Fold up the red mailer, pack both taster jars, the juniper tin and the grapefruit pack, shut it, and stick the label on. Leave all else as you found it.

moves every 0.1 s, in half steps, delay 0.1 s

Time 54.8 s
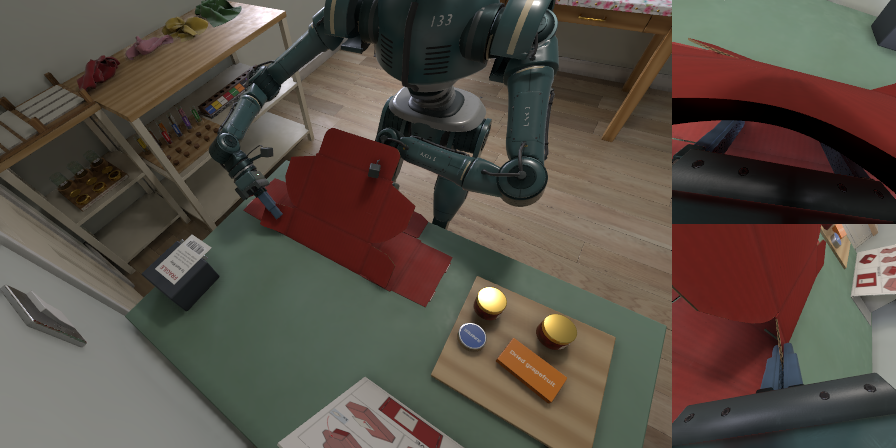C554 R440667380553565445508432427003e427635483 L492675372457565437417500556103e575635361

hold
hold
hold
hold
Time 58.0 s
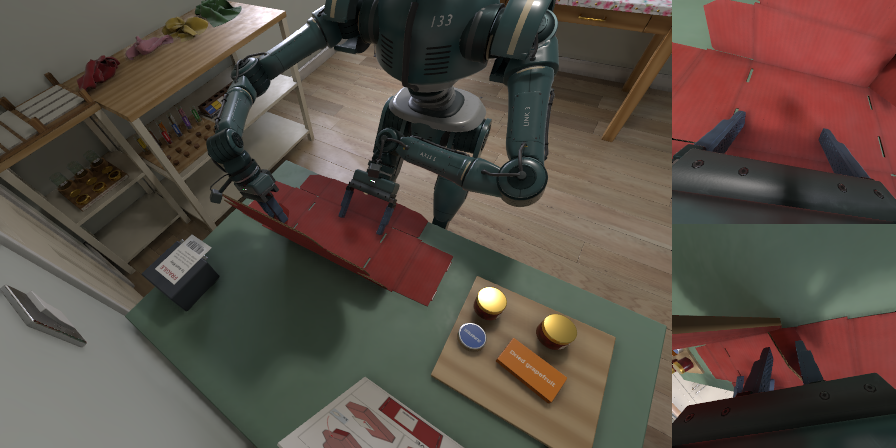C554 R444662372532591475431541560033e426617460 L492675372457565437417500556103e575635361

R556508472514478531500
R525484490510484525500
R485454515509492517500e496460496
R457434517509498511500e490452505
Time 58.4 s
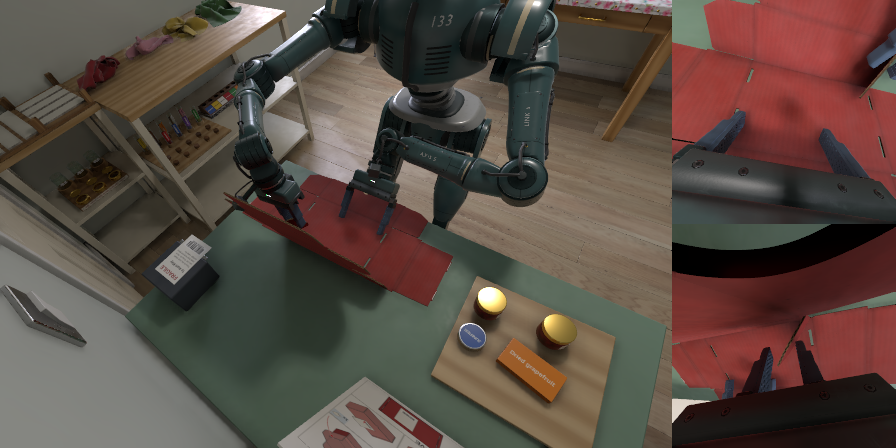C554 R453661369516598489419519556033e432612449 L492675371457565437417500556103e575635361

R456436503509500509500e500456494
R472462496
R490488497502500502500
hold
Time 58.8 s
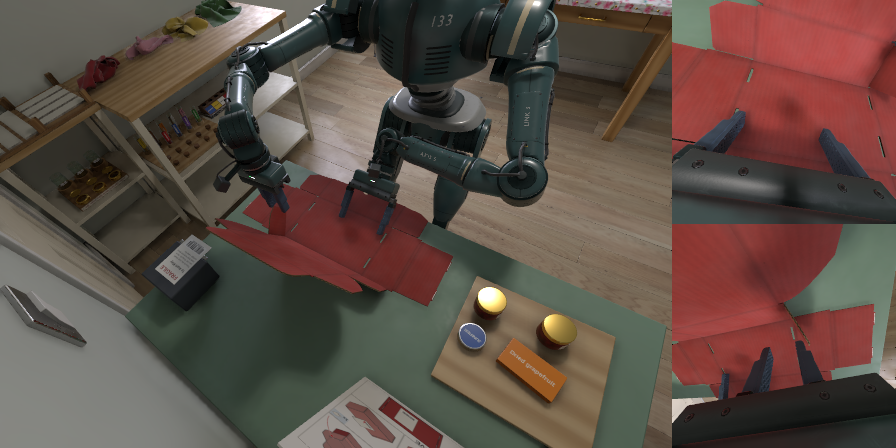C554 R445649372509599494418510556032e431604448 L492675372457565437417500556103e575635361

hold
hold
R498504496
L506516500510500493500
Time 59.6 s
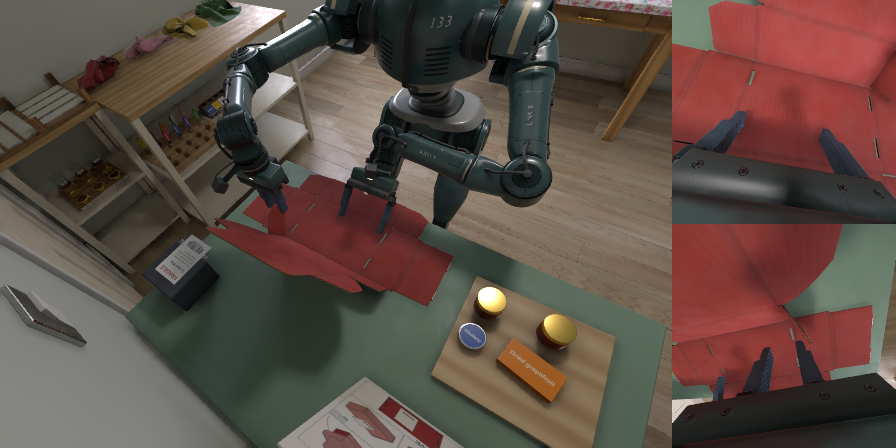C554 R445649371509599495418510556032e431604448 L492672371461572443417500556103e575632359

R508512552 L484500479546500469500e480476495
R510520585502500502514 L484502479546500471500e474478498
R514524607502500502500 L486502479546500471500
R518532615502498504509 L486506479544500471500
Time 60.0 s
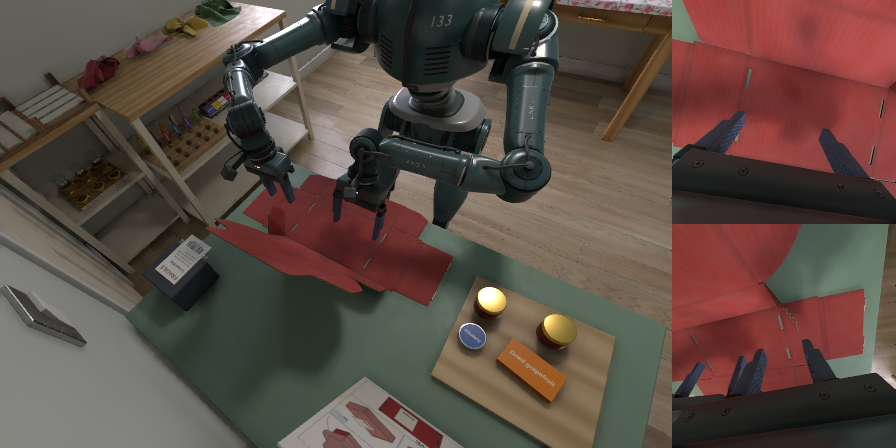C554 R447651384507600495418508556052e426605457 L489671365482595473417500556103e571626358

R522540615 L486514479542500471500
R528556604 L489522485533500480500
R534572586502500500500 L495530492515500491500
R535580564e497524542 L500532498504500498500
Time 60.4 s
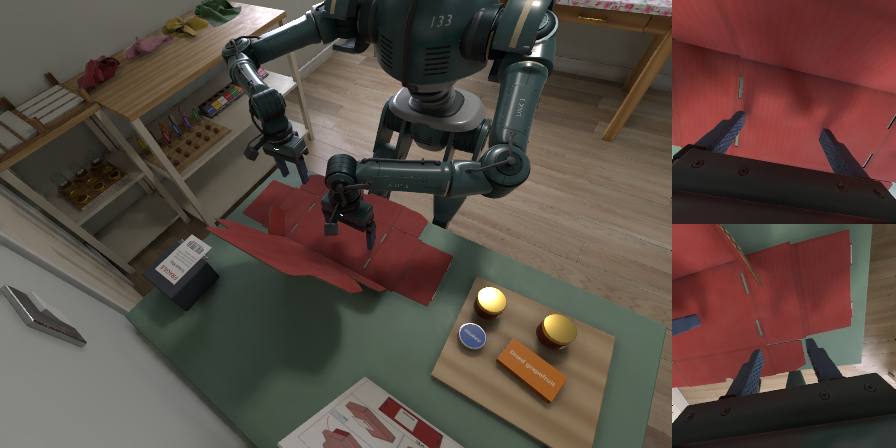C554 R452661407505600496417507556059e420610476 L486674362499600500417499556103e562624360

R525574542 L502526500
R514560523502500500500 L500520500
R505548510 L500528500
R500530500 L500530500
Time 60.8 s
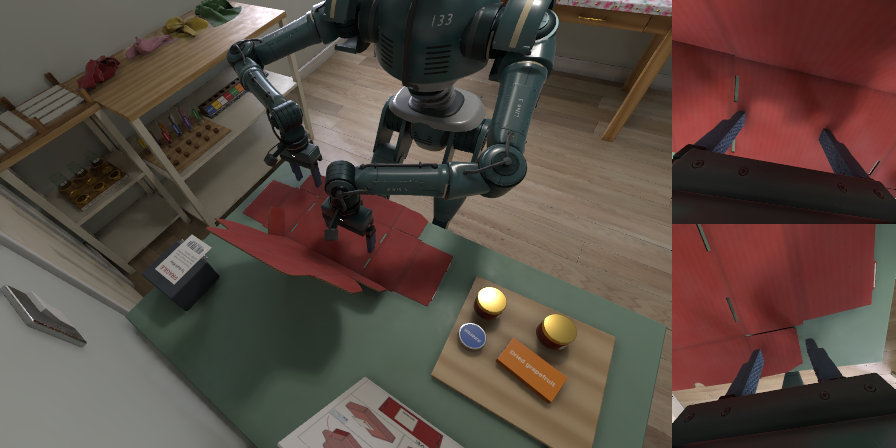C554 R457676415505600496417506556059e420615483 L486677362500600500417500556103e561626361

R498516498
hold
hold
R504508496
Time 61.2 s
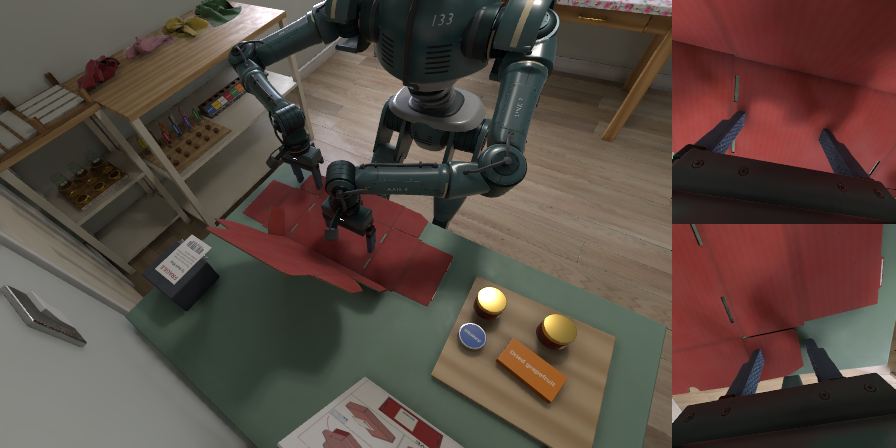C554 R457677415504600497417505556059e420616483 L486677362500600499417500556103e561626361

R509504491
R513504489
R515504489 L500532500
R509504491
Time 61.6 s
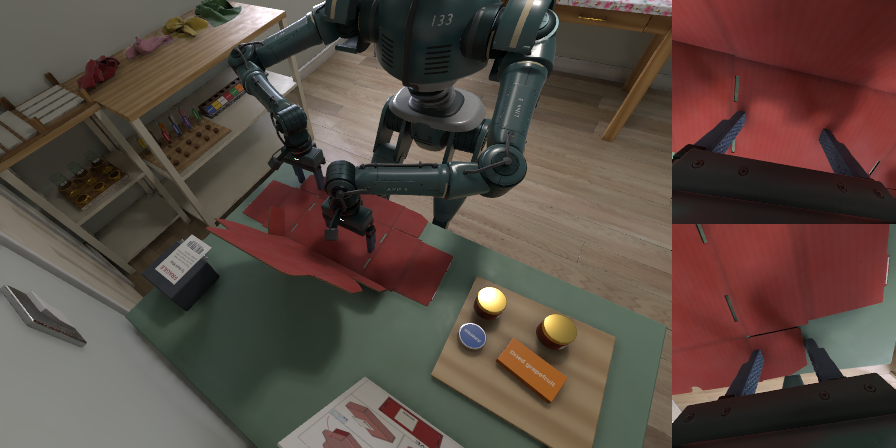C554 R459677414504600497417505556060e420616481 L486677362500600499417500556103e561626361

R506502494
R506494494
R506484494
R507472491
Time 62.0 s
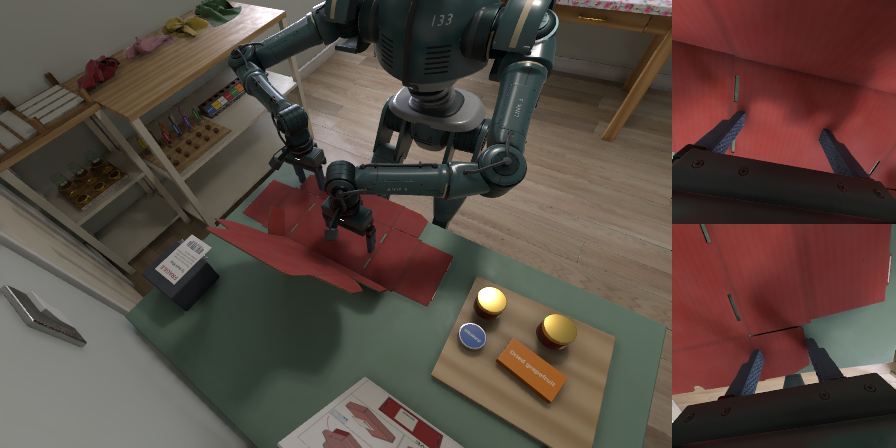C554 R459676414504600497417504556061e420617480 L486677362500600500417500556103e561626361

R511466489
R519460485
R529456480
R536458473
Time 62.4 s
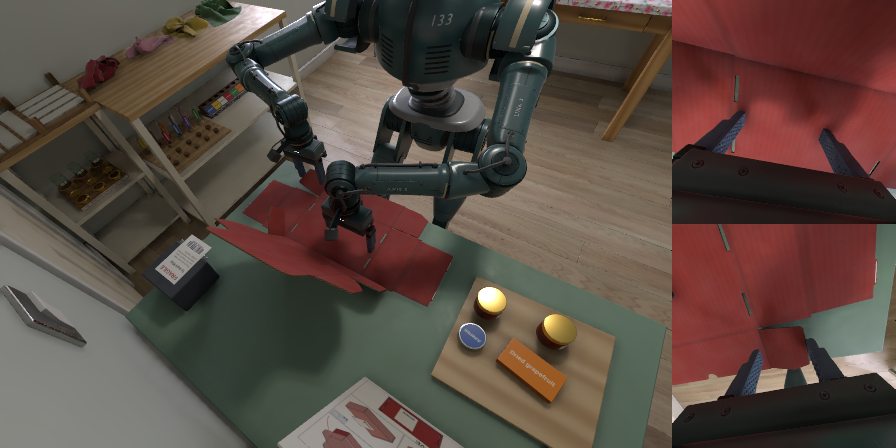C554 R461668413503600497417504556061e420614479 L486677362500600499417500556103e561626361

R542468469498500496497
R544480469
R542490469498500494492
R536500473e510500469
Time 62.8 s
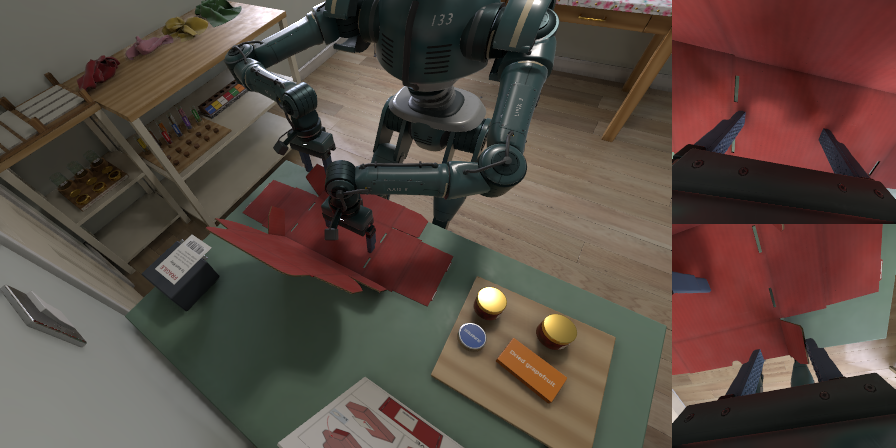C554 R468660408503600497418504557055e422612470 L486677362500600499417500556103e561626361

R527512480500500496488e508504477
R509526491e502510498
R492540505500500494483
R488552523497500492500
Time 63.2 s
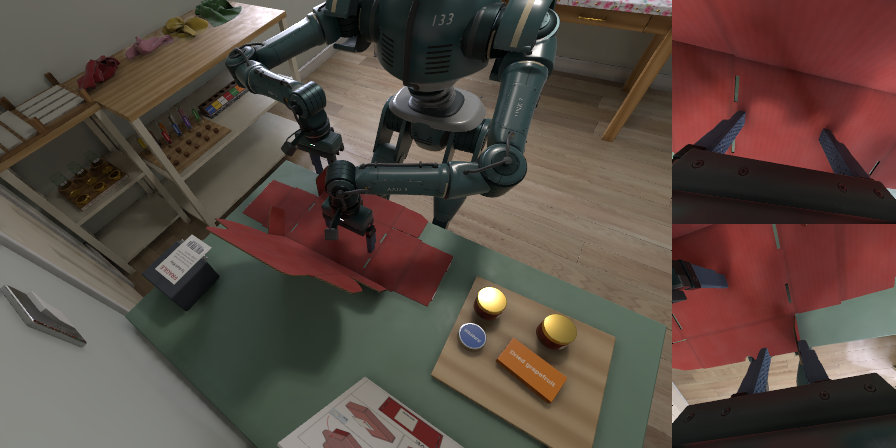C554 R473659405503600497418505556036e424611464 L486677362500600499417500556103e561626361

R490546533491500489482
R492534529484498479500
R487534519482500471500
R489524509487500481500
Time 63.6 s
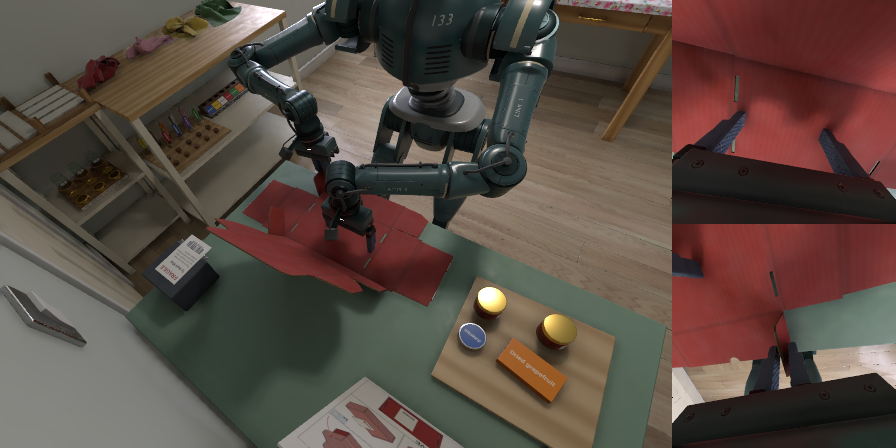C554 R470669412515598490419518555014e421616477 L486677362500600499417500556103e561626361

hold
R500502496500500498500
hold
R498502496
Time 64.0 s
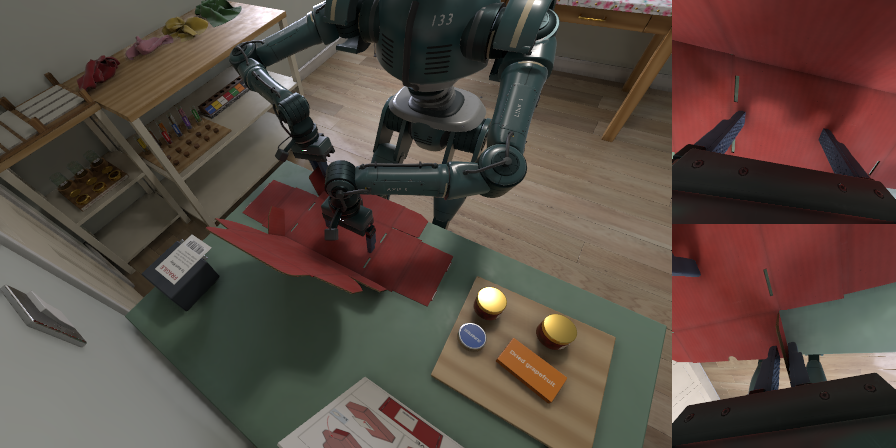C554 R470671413520597486420525554014e420617485 L486677362500600499417500556103e561626361

hold
hold
R494504500500500498495
R490504503500500494500
R488500499503504480497
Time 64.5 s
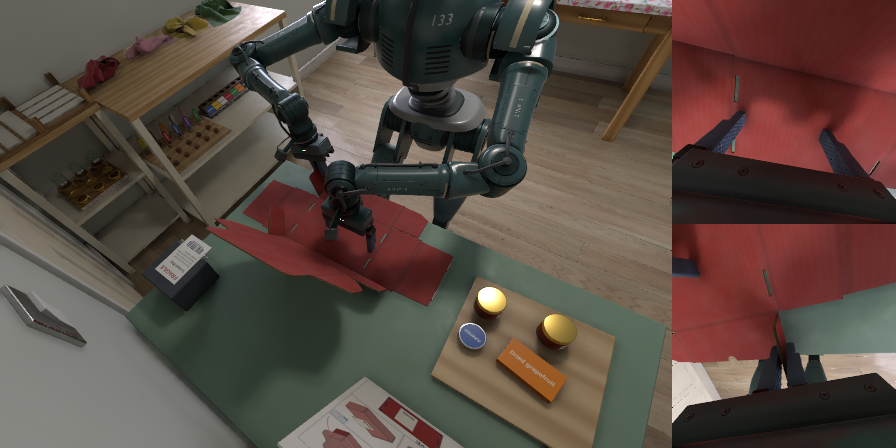C554 R469671413522597485420526554007e420617485 L486677362500600499417500556103e561626361

R487492493507510463500
R483486489512516451497
R481484487514522447500
R479484484514532449500
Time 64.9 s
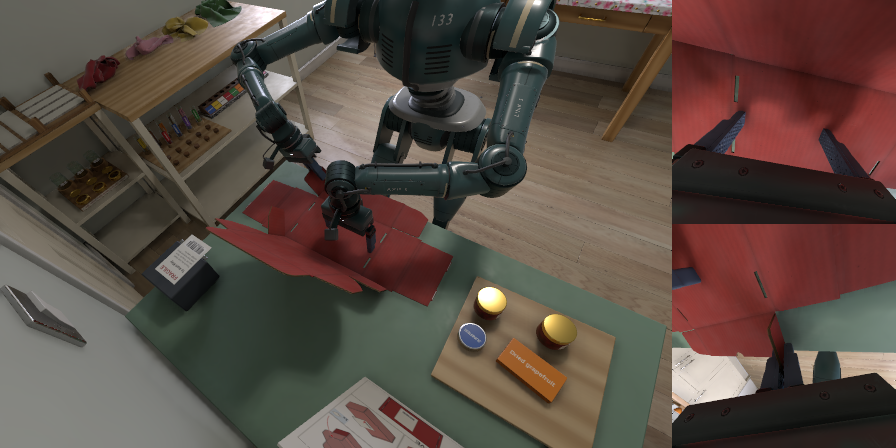C554 R467669413547587489434543562003e420618490 L486677362500600499417500556103e561626361

R477482482515542453504
R476482480517550455500
R478484478519552458504
R480486477521554462504
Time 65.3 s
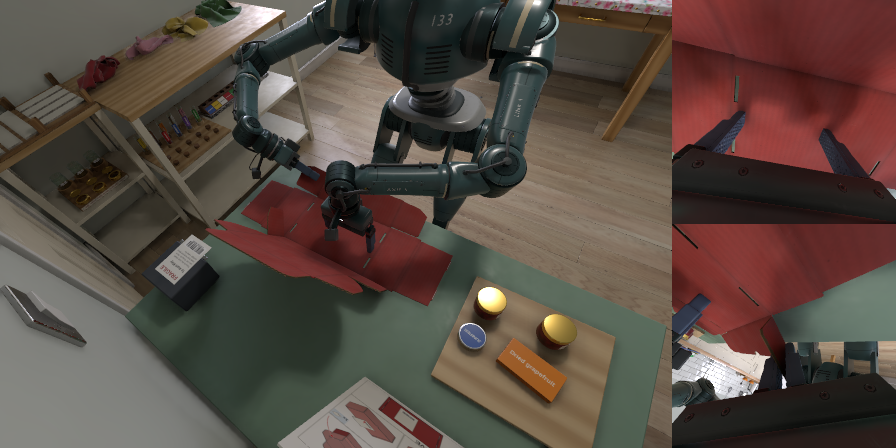C554 R464667411571568483470551581007e421621494 L486677362499600500417500555103e561626361

R482490479525556464504e500496530
R485490481526556466500
R487492481528554468504
R489492481532552470500
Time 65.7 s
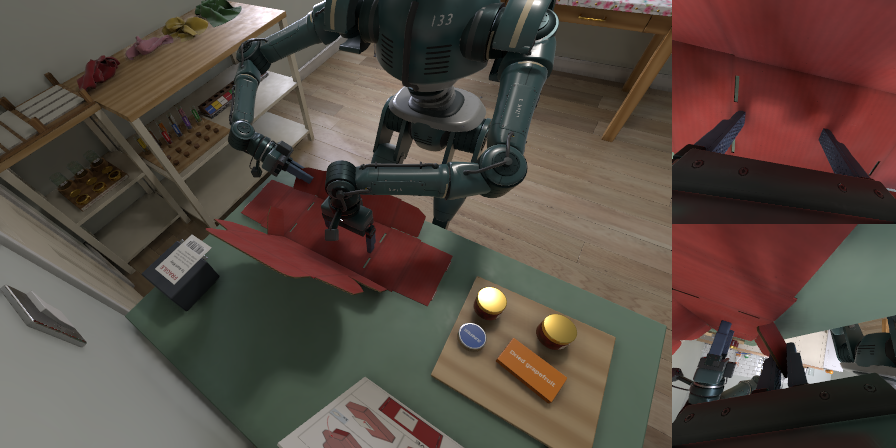C554 R461666409578554468513537592010e421622499 L486677362499600500417499556103e561626361

R491492481536552471504
R493494480540552473500
R492494478542550473500 L502534500
R492496477546544475500
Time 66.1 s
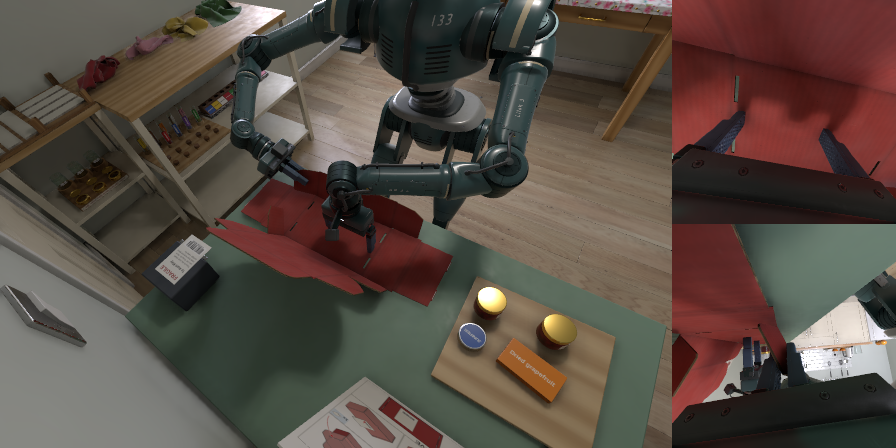C554 R458666407575549456544511589010e421621503 L486676362498600500417498556103e562626361

R494496476548538476504
R494498474553534478504
R494500474555530478504
R494502476559520480504e492486446
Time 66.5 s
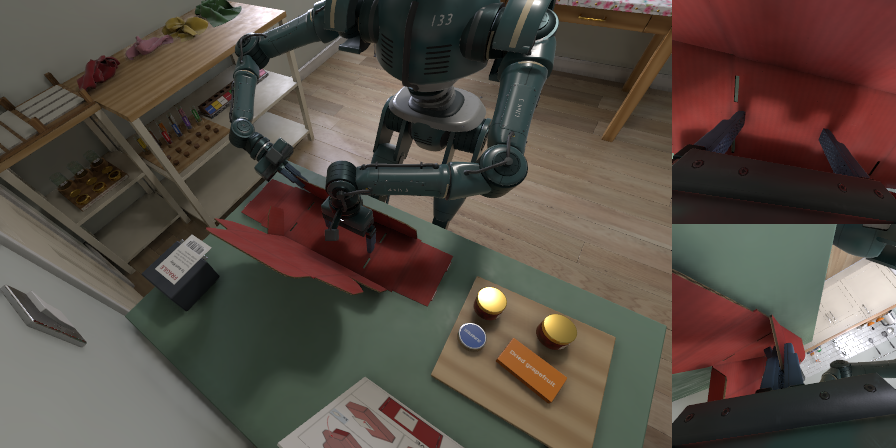C554 R456666404571553453566473570004e421619502 L486677362499600500417499556103e561626361

R494504476561512481500
R494504476557506486500
R497504480545504491500
R501500484528502494500
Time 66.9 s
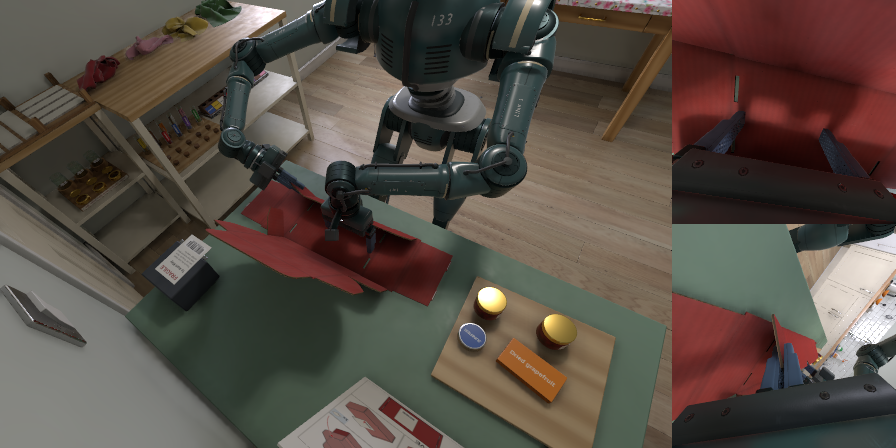C554 R454667401574559469567440544003e420617490 L486677362499600500417499555103e561626361

hold
hold
R505494492496496500504
R508492497476490504500
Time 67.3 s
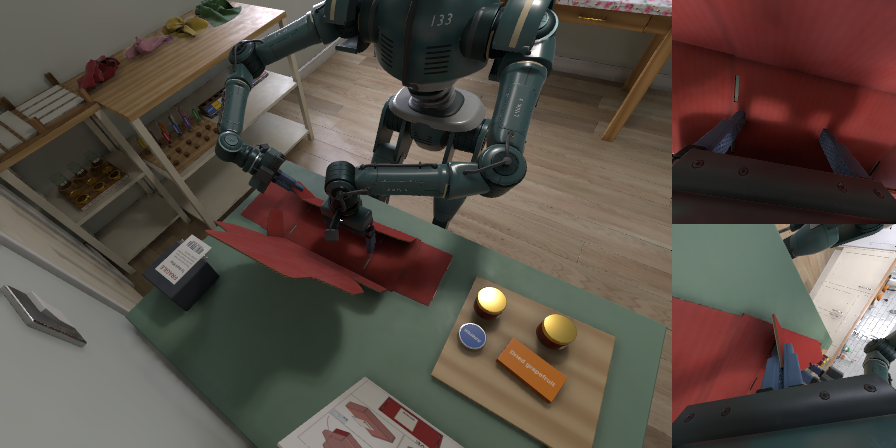C554 R454668400575561474566434535003e420617486 L486677361499600499416500555103e561626361

R512490501452484508500
R514488505440480508500
R514486505438476509500
R514486505445468510500
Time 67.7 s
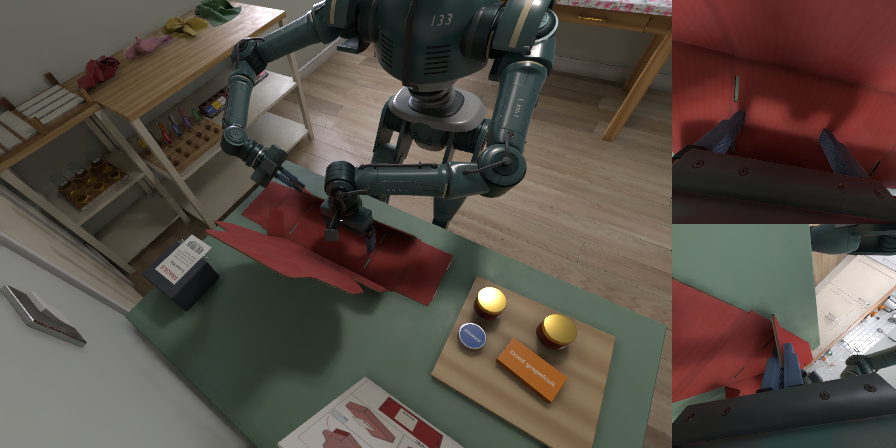C554 R454667402574558465566451557003e420618493 L486677361500600499417500555103e561626361

R512488503451462514500
R512488503455456517500e499502490
R512490501459454521510
R510492499470452528506
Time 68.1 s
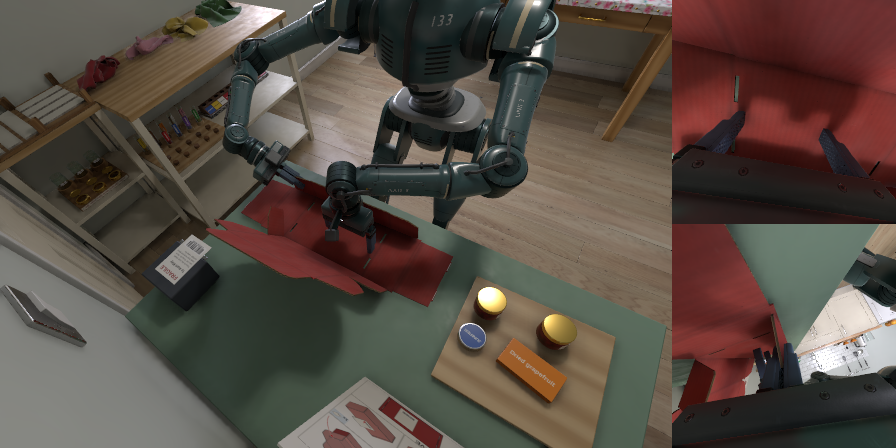C554 R456666404576554464551485584003e420620496 L486677361499600500417499556103e561626361

R504498496479454536508
R497500492481454542500
R497502492481456542512
R499500492479456540500
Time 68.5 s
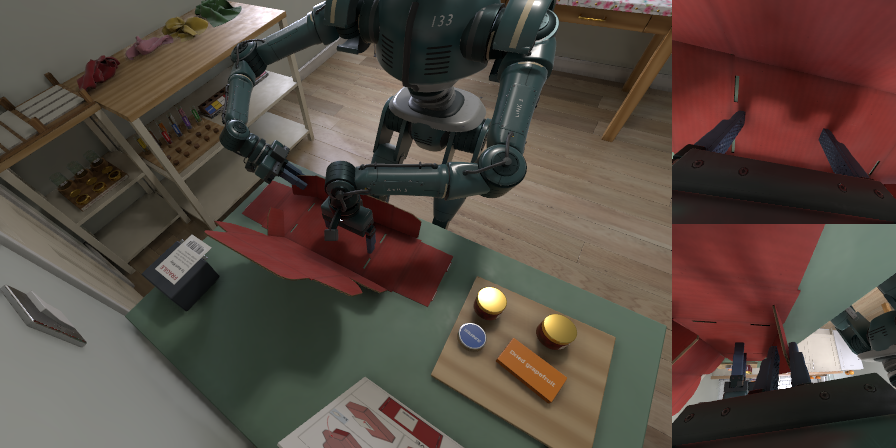C554 R457664403569570479515514598019e420618489 L486677361500600499417500556103e561626361

R499500492477456538503
R503498492472454532500
R505496492470452526503
R506496494468450524500
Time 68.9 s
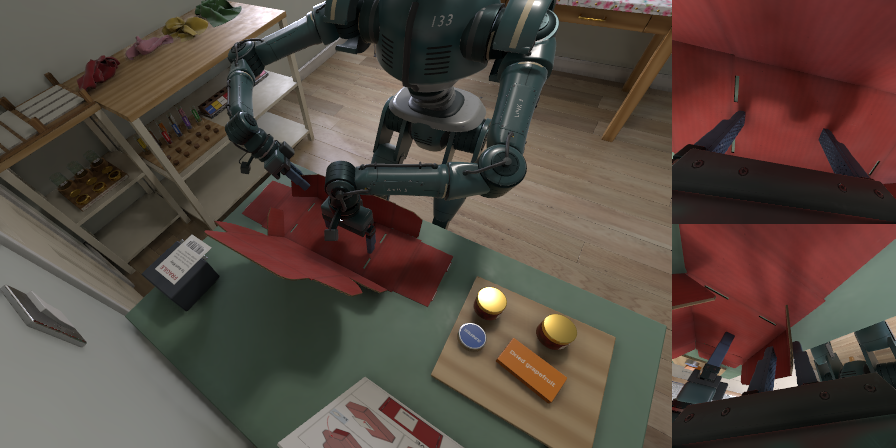C554 R458664402556582485482529594024e420616484 L486677361500600499417500556103e561626361

R506496494468452524503e498488498
R508498493468452524500
R508498493468452522500
R507496491468450522500
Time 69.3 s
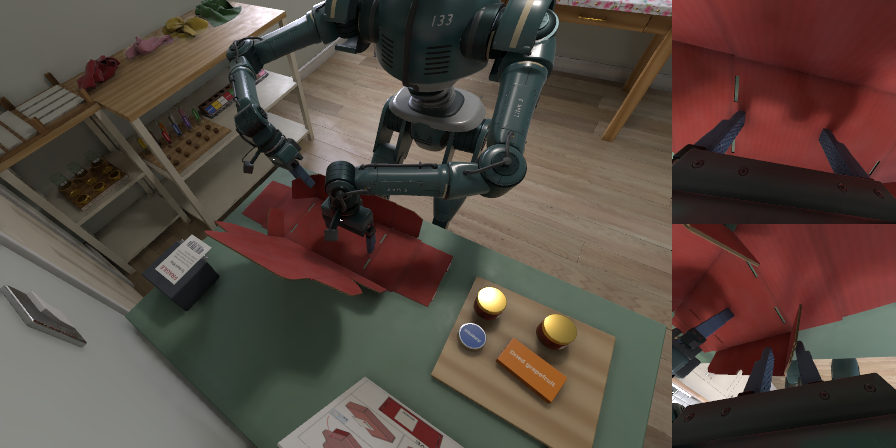C554 R460663401544588483440543567030e419614484 L486677361500600499417500556103e561626361

R507496489472454524504
R510498477486472525500
R515500465502494526500
R533506455516514527500
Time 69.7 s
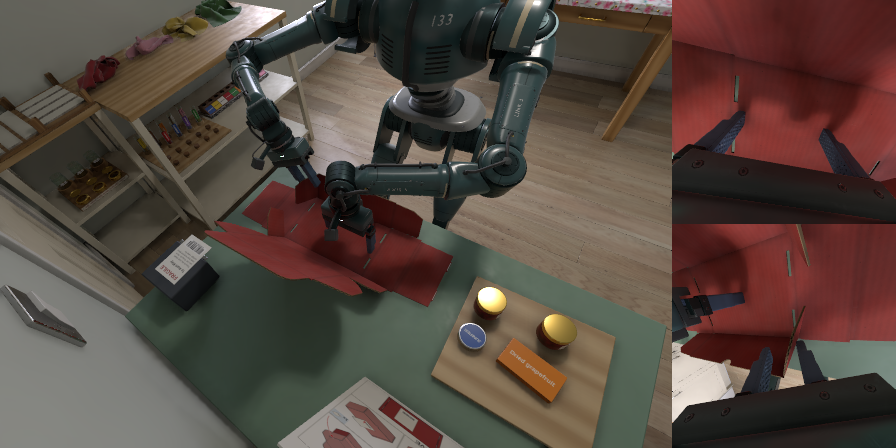C554 R462662399535591479419541542034e420614482 L486677361500600499417500556103e561626361

R545506455524522526500
R516484475520518521500
R476454502513508513500
R464436527509502511500e489458513
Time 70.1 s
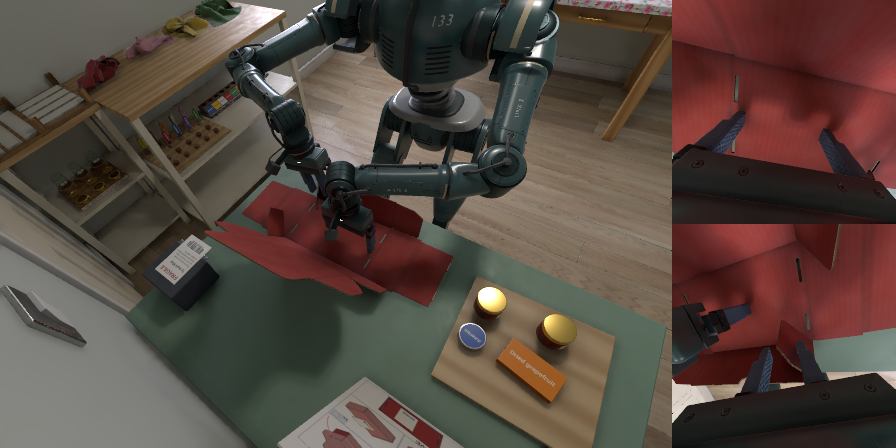C554 R467660392514598490418517555034e424611463 L486677361500600499417500556103e561626361

R477436536509500511500e489454515
R490462525
R495490508
hold
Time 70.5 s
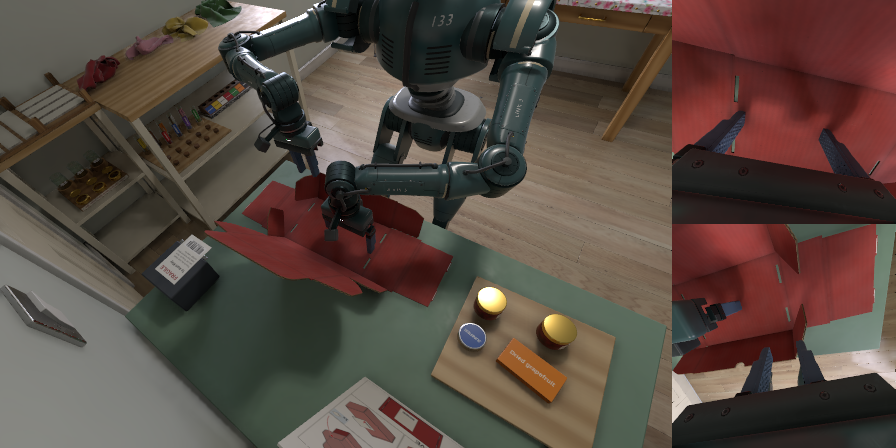C554 R463649398508599494418510556034e422603466 L486677361500600499417500556103e561626361

R498502496
hold
hold
R464504499502500502507
R428508499502500502518
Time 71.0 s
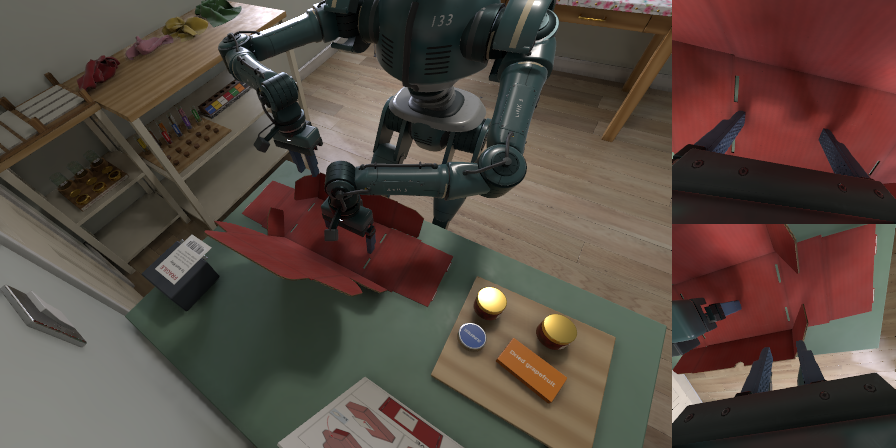C554 R463649398508599494418510556034e422603466 L486677361500600499417500556103e561626361

R398510501502500502500
R388514502502498502510
R388532506502498504500
R399552511
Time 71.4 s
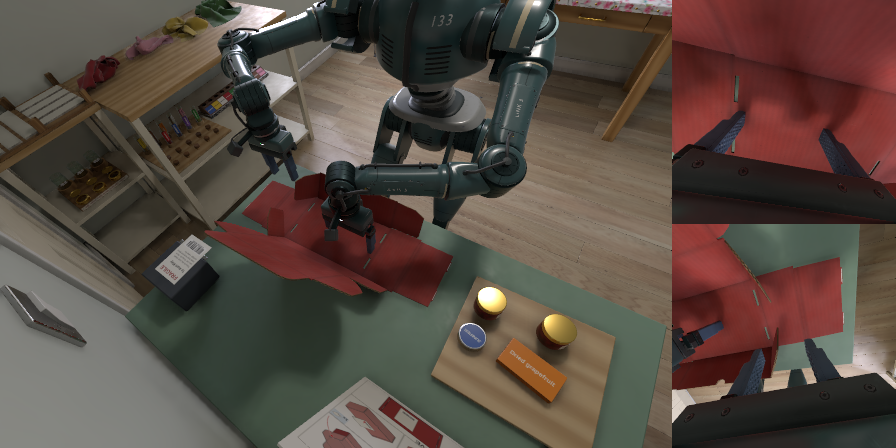C554 R444650399507600496417508556059e420603473 L486677361500600499417500556103e561626361

R419576518
R441592520e498526526
R461592519e499524520
R473580514
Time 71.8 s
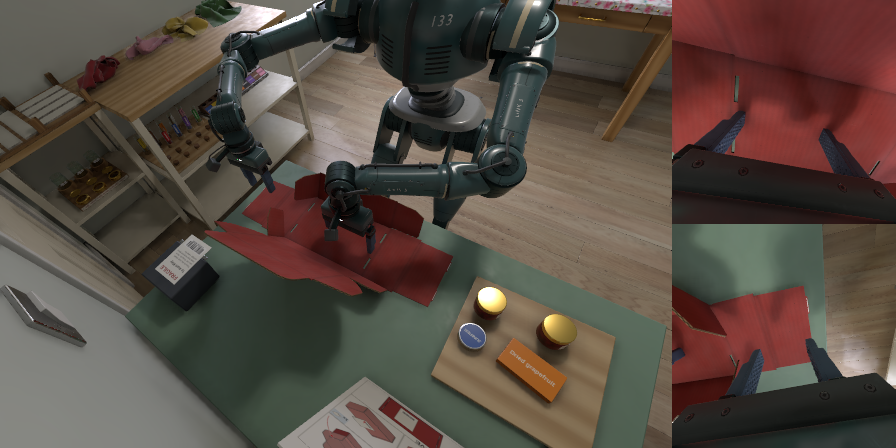C554 R427664403506600496417507555059e419608479 L486677361500600499417500556103e561626361

R484560507
R494540500
R498522498
hold
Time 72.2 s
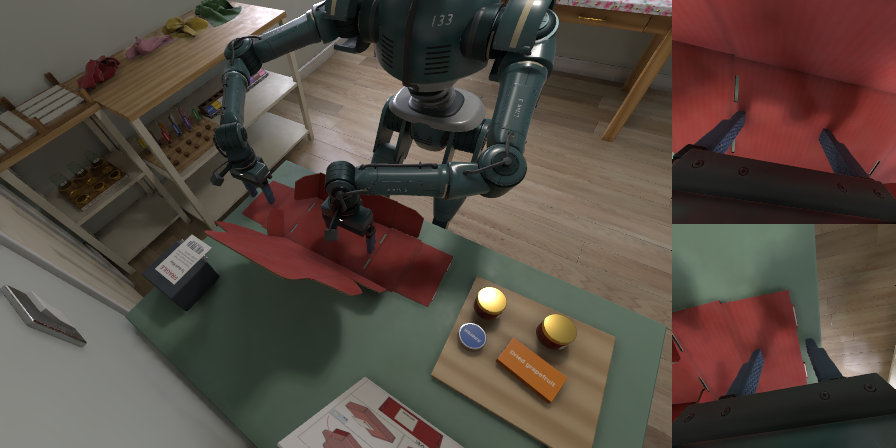C554 R423677405505600496417506555059e419612481 L486677361500600499417500556103e561626361

hold
R503508492
R509504487500498498500
R515504483
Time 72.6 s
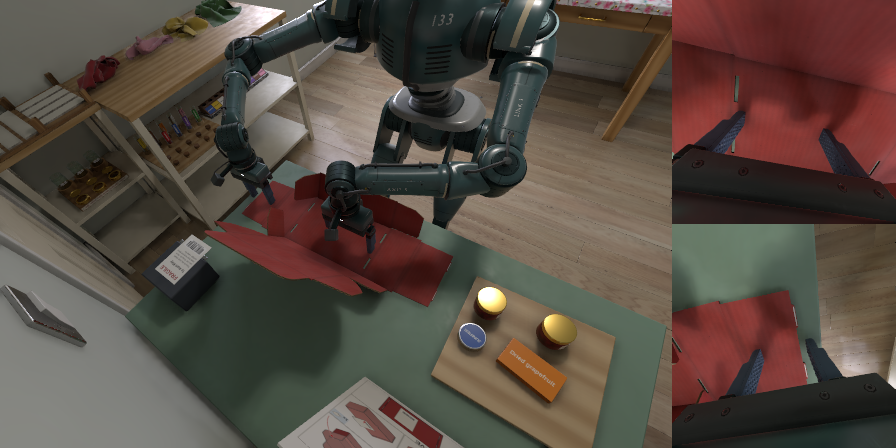C554 R423677405504600497417505556060e419612480 L486677361500600499417500556103e561626361

R515504483
R511504489
R507502491
R507492491
